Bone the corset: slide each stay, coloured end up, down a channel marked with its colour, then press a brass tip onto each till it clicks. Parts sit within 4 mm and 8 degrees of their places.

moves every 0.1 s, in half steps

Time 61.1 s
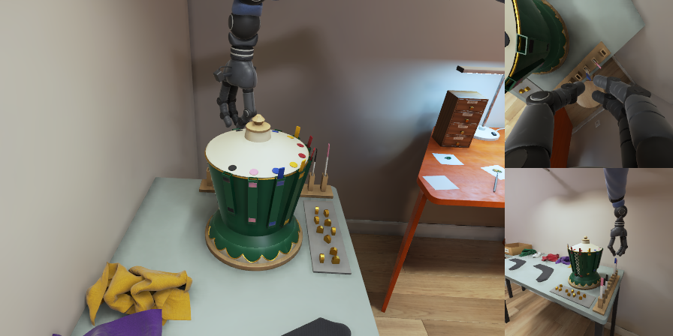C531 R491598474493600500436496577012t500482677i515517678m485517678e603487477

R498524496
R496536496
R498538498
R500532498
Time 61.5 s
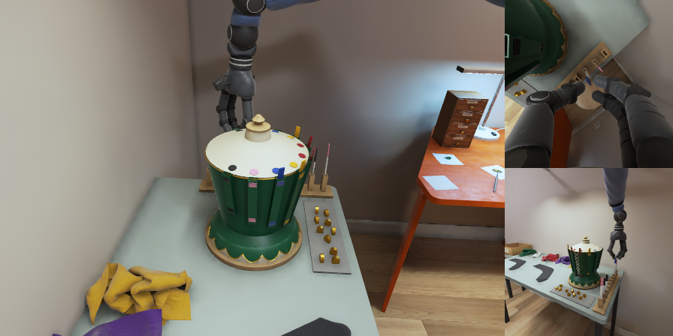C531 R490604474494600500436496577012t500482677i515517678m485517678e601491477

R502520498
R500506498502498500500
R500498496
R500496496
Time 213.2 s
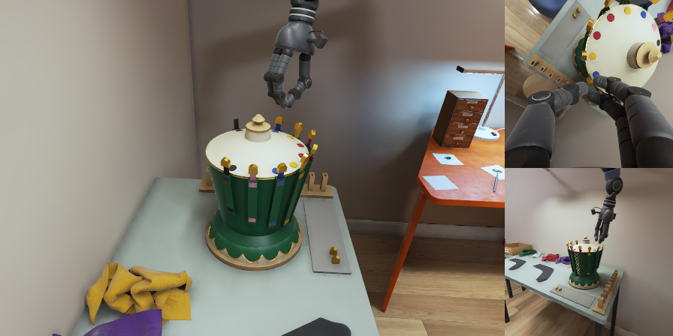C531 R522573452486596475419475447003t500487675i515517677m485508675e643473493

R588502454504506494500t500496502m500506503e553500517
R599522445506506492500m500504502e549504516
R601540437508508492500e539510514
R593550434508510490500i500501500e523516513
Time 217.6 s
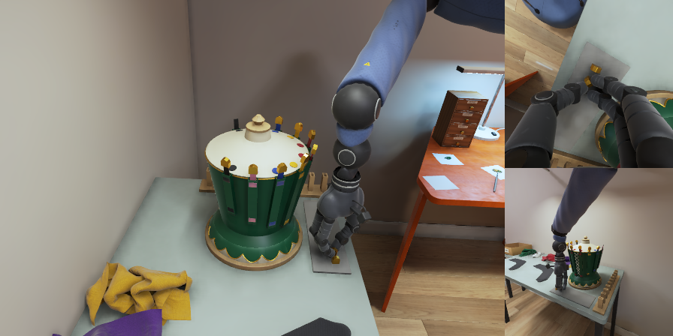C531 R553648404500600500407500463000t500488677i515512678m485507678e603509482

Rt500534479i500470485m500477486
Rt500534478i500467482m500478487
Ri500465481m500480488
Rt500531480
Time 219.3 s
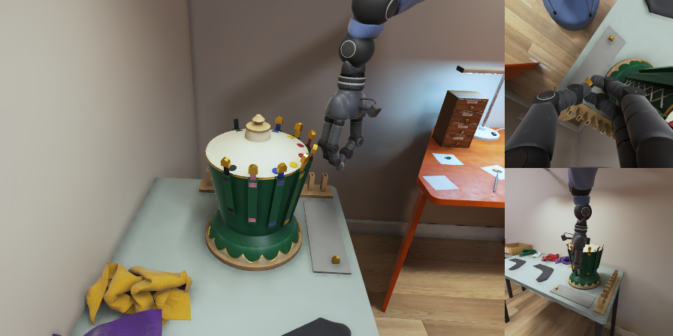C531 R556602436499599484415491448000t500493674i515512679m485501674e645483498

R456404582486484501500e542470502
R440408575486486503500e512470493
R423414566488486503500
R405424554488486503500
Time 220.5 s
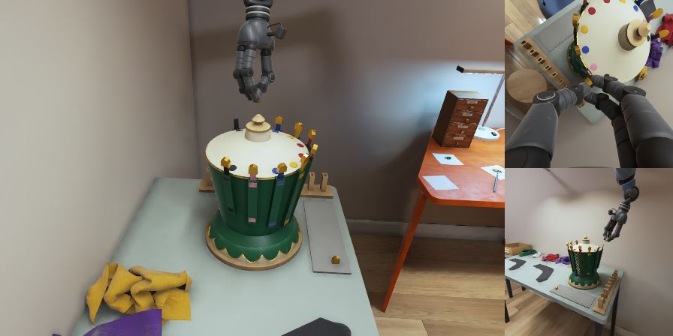C531 R502574461500592461431472434000t500493675i515512679m485501674e614473479

R488524495
R500512496
R502504494
hold
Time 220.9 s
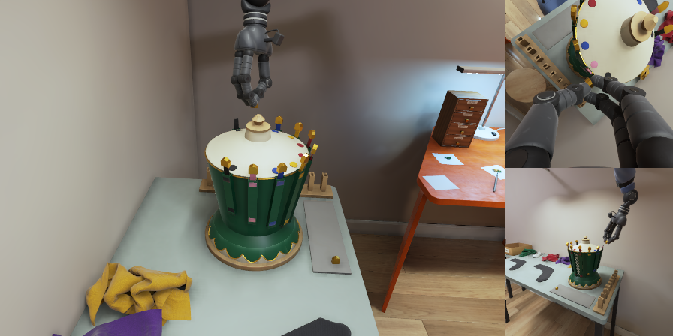C531 R501576461499592462430472434000t500493675i515512679m485501674e613475479

hold
hold
hold
hold
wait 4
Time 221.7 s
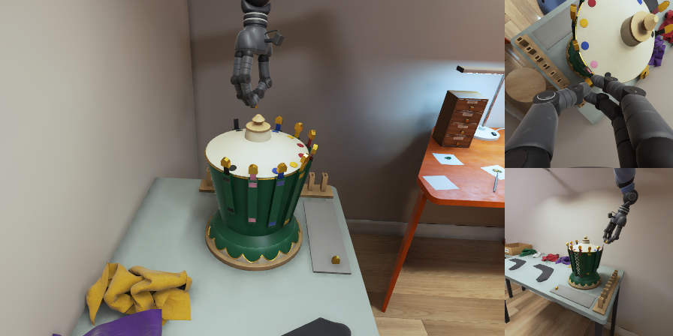C531 R501576461499592462430472434000t500493675i515512679m485501674e613476480

R507500486502498502500t500529482i500463478
R513504477504498504500
R515510475504500506500
R513514479504500506500
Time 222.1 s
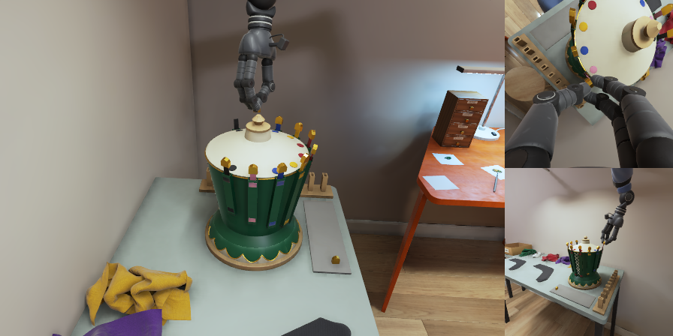C531 R503578457496593464432471433000t500493675i515512679m485501674e617476482

R507514486
R502510490
R500510494
R500508496
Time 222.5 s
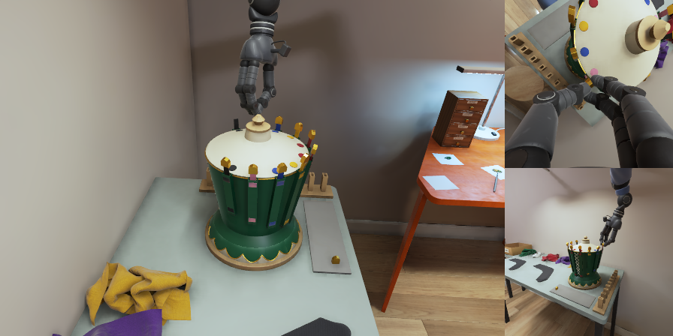C531 R504581456496593464432471432000t500493675i515512679m485501674e618478484

R502508496
R502506496
hold
R500504496
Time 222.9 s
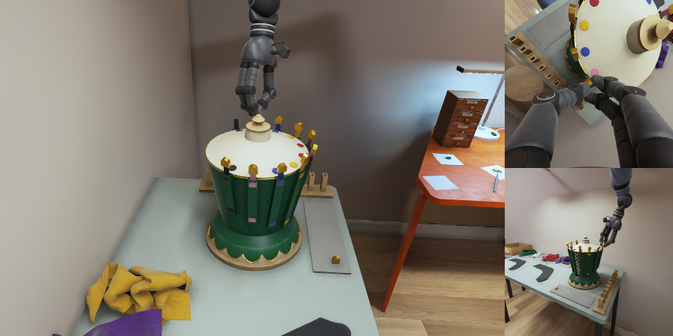C531 R504582456495593464432471432000t500493675i515512678m485501674e618479484

Rt500529483i500462477
hold
hold
R500506494
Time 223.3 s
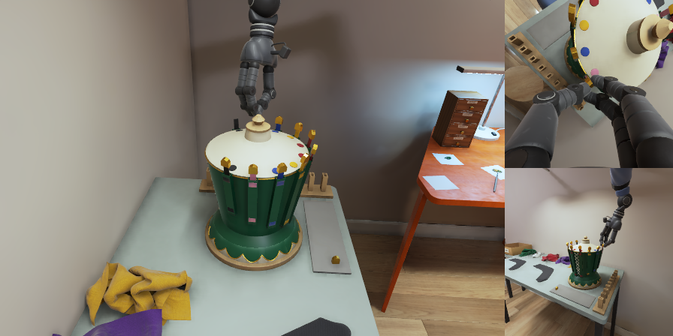C531 R504582456495593464432471433000t500493675i515512678m485501674e618479484

R500510494502500502500
R500514494
R502516494
hold
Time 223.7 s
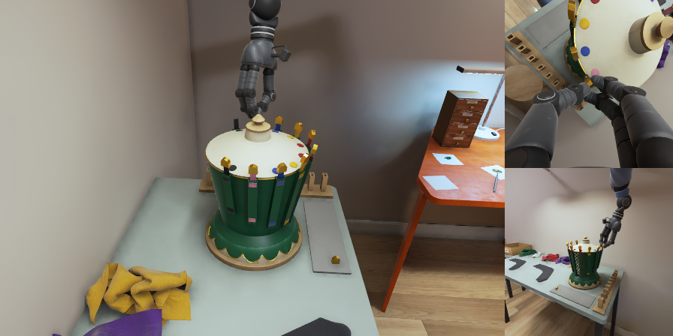C531 R504584456495593465433470432000t500493675i515512678m485501674e618480485

hold
R498502494502484498500t500515493i500479491m500490495e471486477
R496498494504470498500t500501500i500499500m500499500
R494496494504474498500t500499500i500501500m500501500
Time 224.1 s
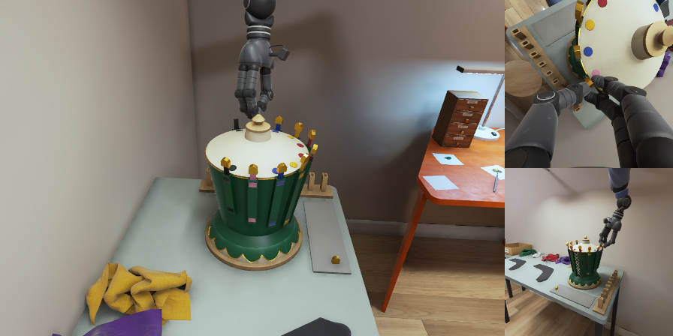C531 R503583455499594465440471426000t500492675i515513679m485501675e614477481

R498492496502484500500t500498500i500502500m500502500
R502478500t500497499i500502499m500503499
R506460502t500494500i500504499m500508501
R510438496t500494501m500511503
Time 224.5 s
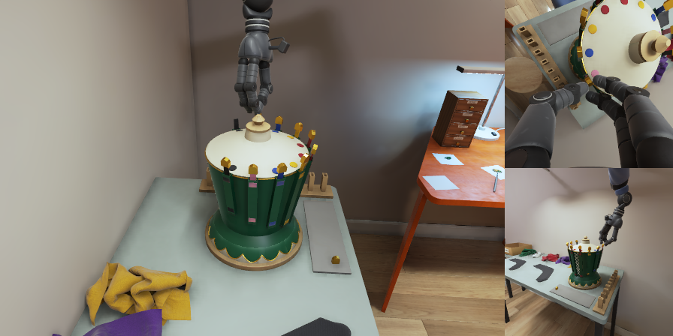C531 R504578456501594465445472421003t500487675i515517678m485507675e613474479

R521428483502500500500t500494501i500501499m500510503
R542432452504500500500m500507502e536458502
R564444423506500498500i500499500m500504501
R579460406508500498500t500499501m500503501
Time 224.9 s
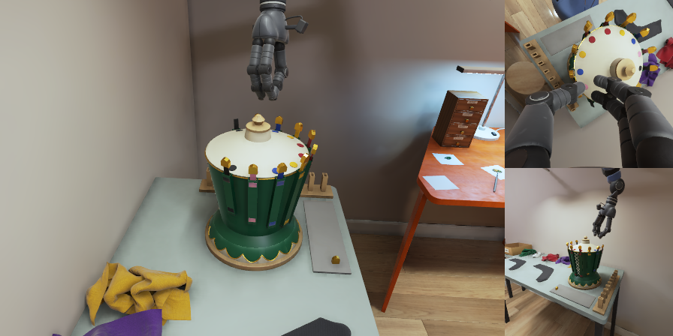C531 R514565445501595469445475421011t500482676i515517678m485515677e622465480

R585476398508502498500e553484521
R589498396510502498500e547492520
R591514396510502498500e535498516
R591532400510502498500e525508515
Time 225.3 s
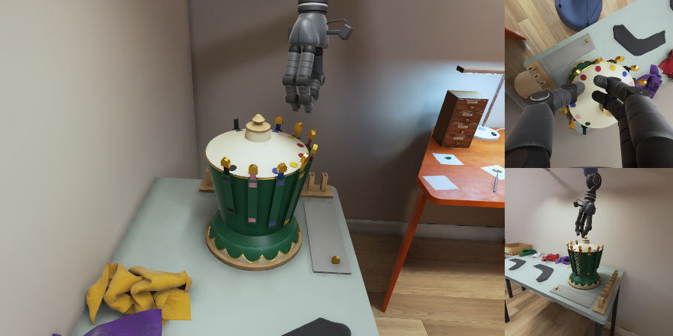C531 R532566425500597477444481420012t500482677i515517678m485517678e633462484

R591546406510502498500e513514513
R588562412510502498500e501520512
R582574416510502498500e486526507
R572588423510502496500e466534502
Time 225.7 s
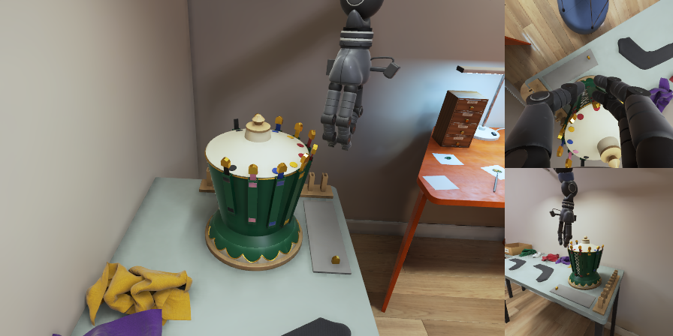C531 R550580408500599485442488419012t500482677i515517678m485517678e633464485

R555602435510502498500e448542496
R535616448512504499500e432552493
R518624457512504499500e419564486
R499630470510502500500e415574480
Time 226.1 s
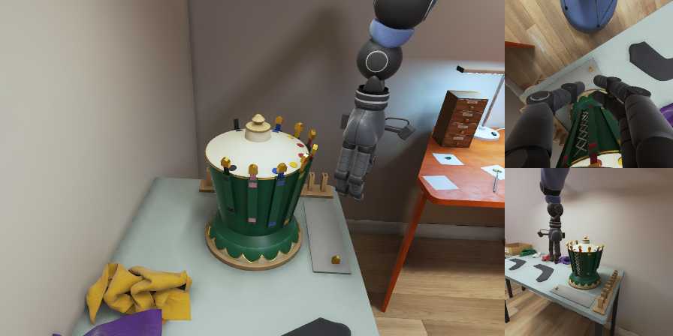C531 R556605398501600494440496420012t500482677i515517678m485517678e618474482

R485628479510502500500
R483622487508502500500
R484610491506500502500e443578483
R486592493504500502500
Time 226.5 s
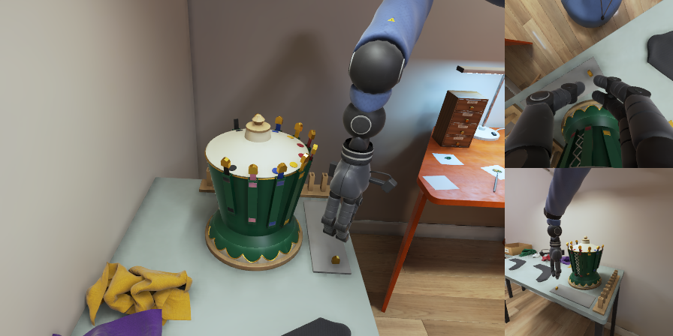C531 R553630396501600499440500420012t500482677i515517678m485517678e602490478

R490572494
R494550496
R500530498502500502500
R500512498
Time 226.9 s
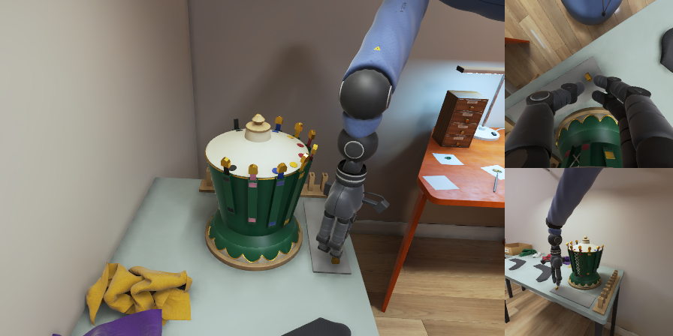C531 R552640396501600500440500420012t500482677i515517678m485517678e598500477

hold
R500498498
hold
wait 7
R498512498500502500500
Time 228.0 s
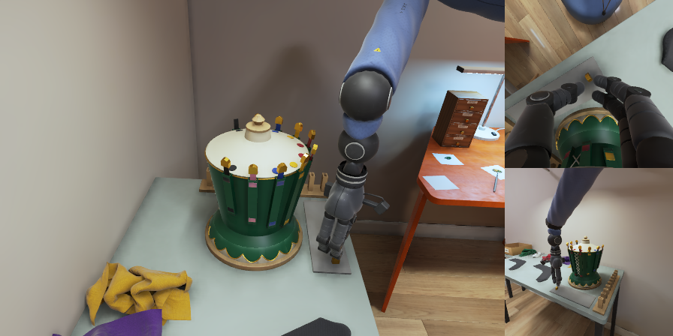C531 R552640396500600500440500420012t500482677i515517678m485517678e598500477

R498524498500504500500
R498532498
R500530498e496522502
R502524498
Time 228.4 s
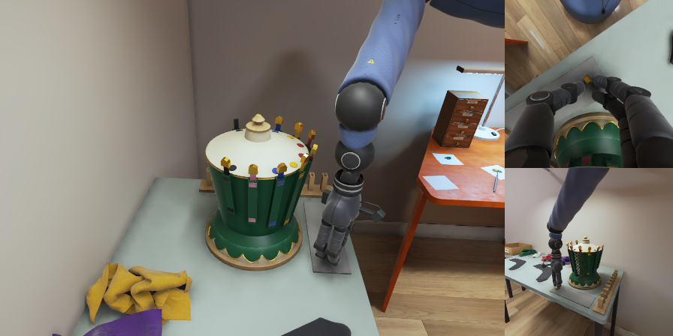C531 R552646396501600500438500421012t500482677i515517678m485517678e596505476

R500514498
R500506496
hold
hold
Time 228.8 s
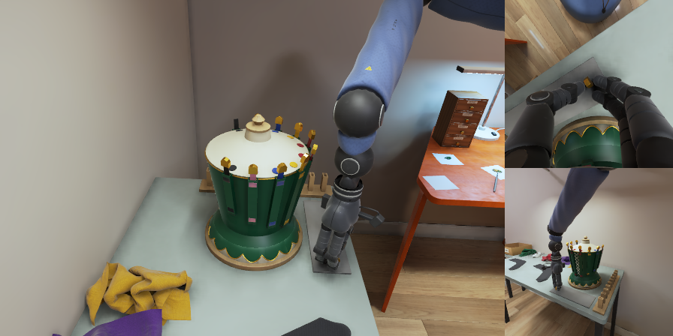C531 R552648396500600500438500421012t500482677i515517678m485517678e596506476

Rt500505500i500496500m500496500
Rt500506500i500495500m500495500
Rt500506500i500495500
Rt500506500i500495500m500495500
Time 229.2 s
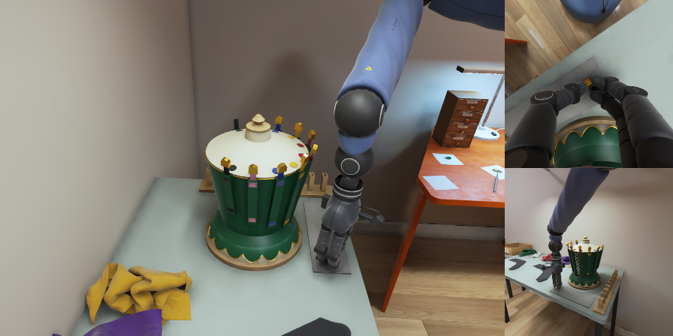C531 R552648396500600500438500421003t500487677i515513678m485512678e596506476

Rt500501500i500499500m500495500
Rm500495500
R500498498t500509496i500493497m500496498
Rt500524488i500482492m500486493
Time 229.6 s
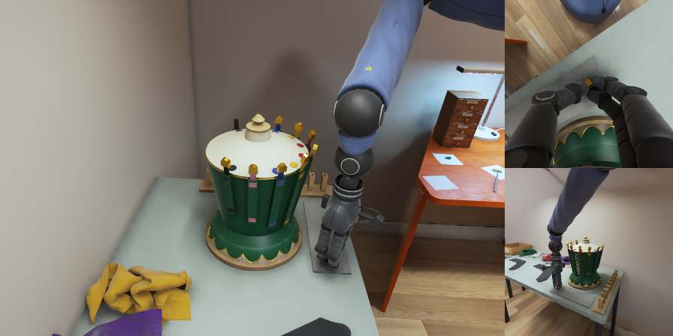C531 R552648396500600500438500421000t500488677i515513678m485507678e596506476

Rt500535478i500471485m500477486
R500494498t500534477i500467482m500477486
R500480498t500533478m500479488
R500460498t500531480i500466482
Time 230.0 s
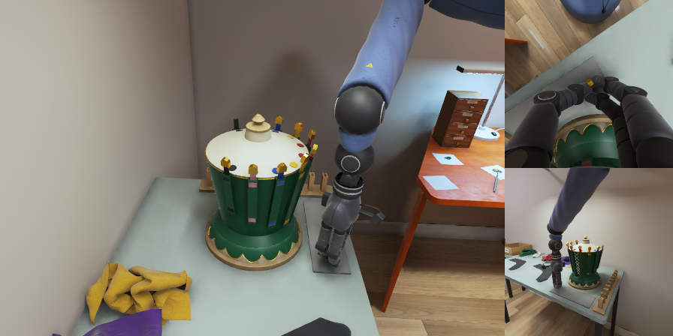C531 R552647396500600500438500421000t500494675i515513678m485502674e596505476

R502430498m500481489e518450503
R506404500500498500500e530432507
R512384503498496498500e543416512
R518374505496494498500e555412513
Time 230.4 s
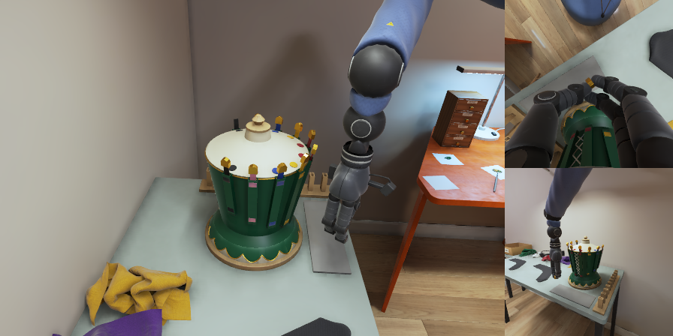C531 R553629397500600499439499421000t500494675i515513678m485501674e602492478

R520368509496490496500e567412519
R519370513494488496500e573418518
R509372522494488496500e575424516
R492374534494486496500e575430514
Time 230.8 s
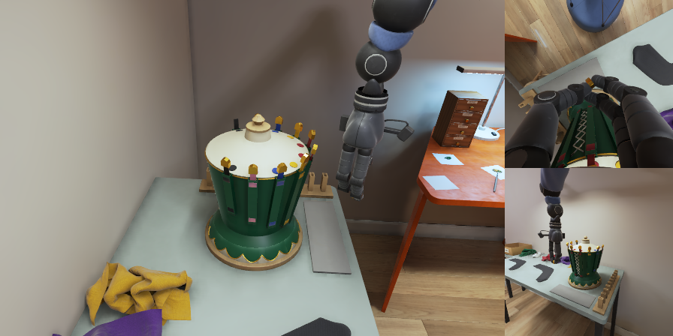C531 R556599401502600495446497416000t500494675i515513678m485501674e617473481

R472382547494486496500e566442509
R453392558492486496500e552450502
R437408567492486496500e532462498
R424420574494486496500i500465481e512470491
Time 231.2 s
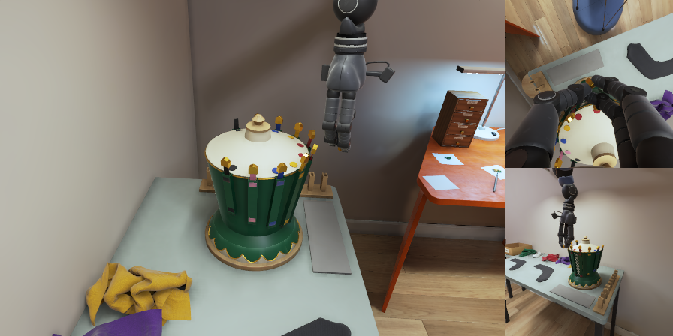C531 R546578414505599490455493411000t500494675i515513678m485501674e628462481

R416434578494488498500e495476484
R410442576494488498500e479480477
R406452576494486500500e463484470
R400462573494486500500e448490463
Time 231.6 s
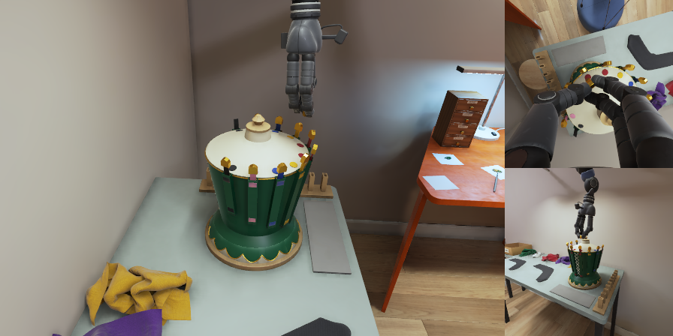C531 R529568428508599485463489408000t500494675i515513678m485501674e624457477

R396474571496488500500e432496455
R391484569496488500500e417504446
R387498565496488500500e403514437
R387508561496488502500e393526431
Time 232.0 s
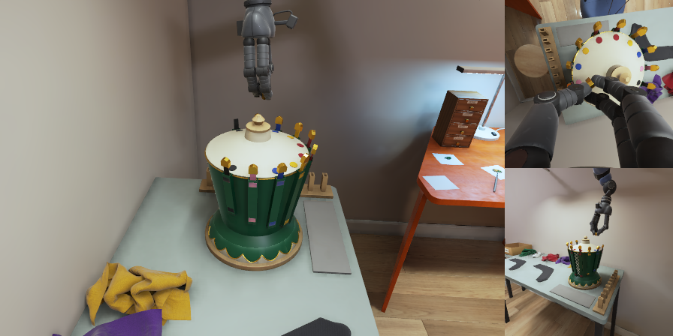C531 R504564445511597480472484405000t500494675i515513678m485501674e608457465

R395518555498490502500e393536429
R408528546500494502500t500530481i500465480e397546429
R430536533
R453544518502498502500
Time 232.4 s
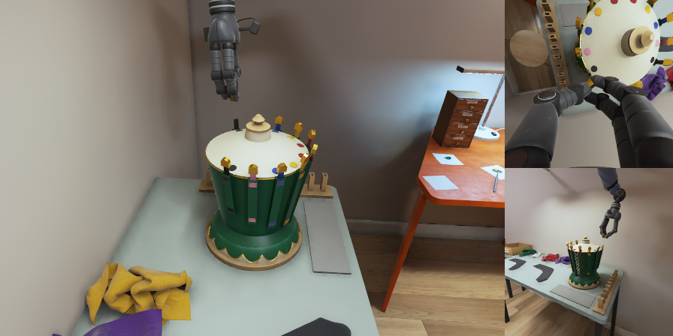C531 R487569454511597478476481405000t500494675i515513678m485501674e589464452

R476538507
R492530500
R500514496
hold
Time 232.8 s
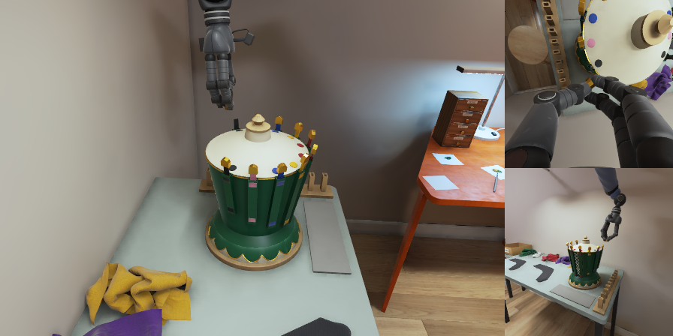C531 R484576455511597479476482405000t500494675i515513678m485501674e585469451

hold
hold
hold
hold
R502498496t500530482i500464479
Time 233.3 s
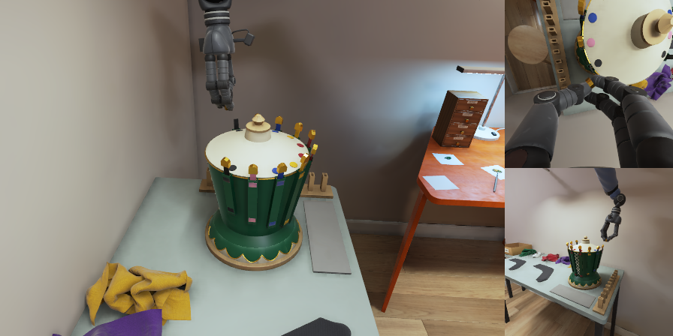C531 R484576455511597479476482405000t500494675i515513678m485501674e585469451

hold
R502498496
hold
R502498496
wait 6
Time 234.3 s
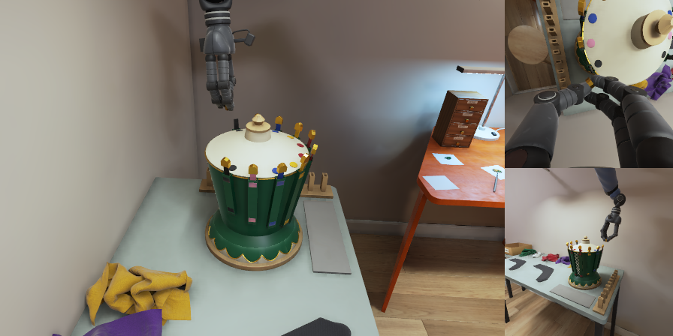C531 R484576455511597479476482405000t500493675i515513678m485501674e585469451

R512502493496504496500
R520508491490508492500
R522516491488510489500
R516518491488508489500e479522487
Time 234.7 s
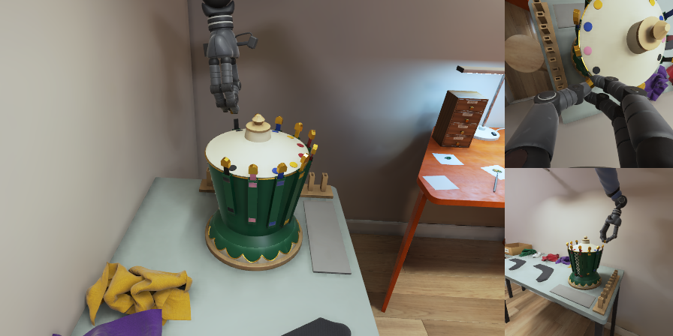C531 R488579453515595472470478407000t500493675i515513678m485501674e585472452

R510516490e483512487
R504510492498502498500e486506489
R504508494
R502506496
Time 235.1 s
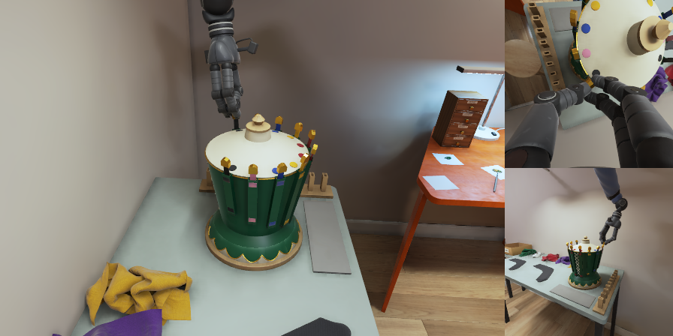C531 R489581453516594470468476408000t500493675i515513678m485501674e584472452

R502508496t500529482i500463478
R500508494
hold
hold
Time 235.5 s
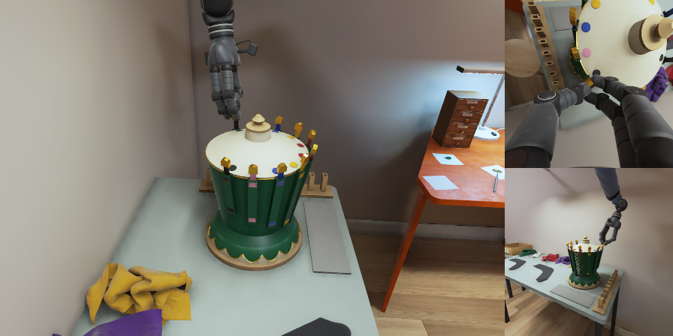C531 R489582452516594470468476408000t500493675i515513678m485501674e584473452

R502504496
hold
hold
R502508494496500500500
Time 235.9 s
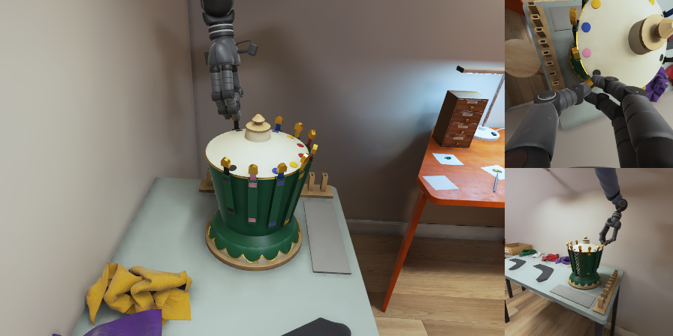C531 R489582453516594470468476408000t500493675i515513678m485501674e584473452

R502512492494500500500
R502516492
R502518492498500500500
hold
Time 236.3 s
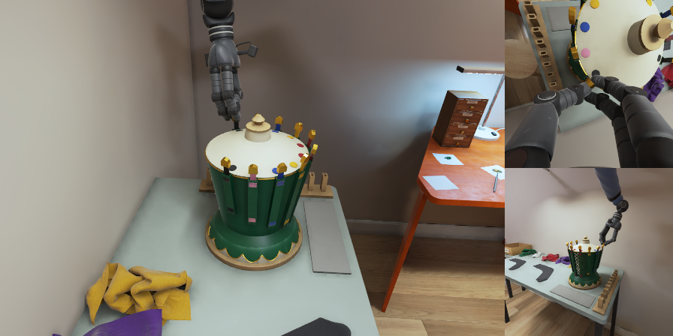C531 R489583452516593467468473409000t500494675i515513678m485501674e584474453

Rt500533478i500469484
hold
hold
R502504494496480508500t500517491i500482493m500490495
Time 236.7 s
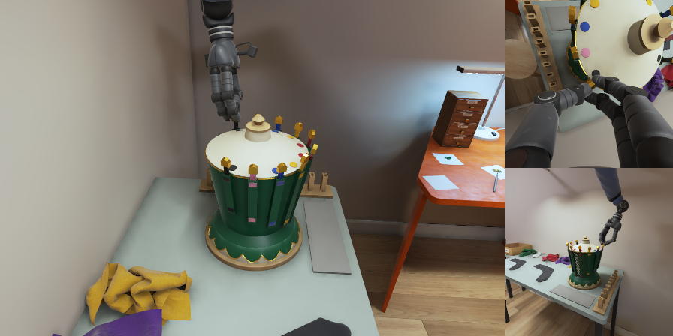C531 R489583452516593466469472409000t500495674i515514678m485502674e583475452

R500498494491464514500t500499501i500499500m500499500
R500496494493468512500t500498501i500501500m500501500
R500492494498482506500t500497500i500501499m500502500
R500478496t500497499i500502499m500503499
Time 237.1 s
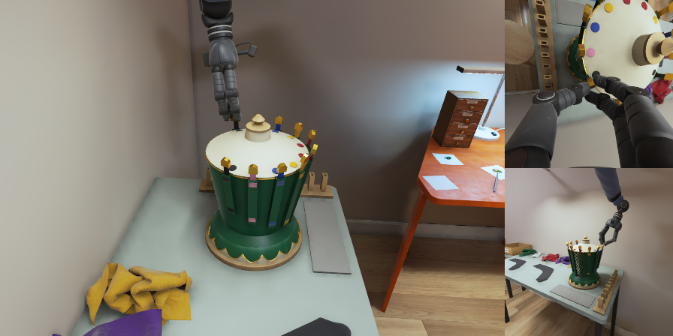C531 R488582452517592465489467406000t500491675i515516678m485503674e583472451

R498464500t500493500i500504499m500508501
R500460502t500493501m500510502
R500468500t500494502i500502500m500510503
R500482500t500496501i500498500
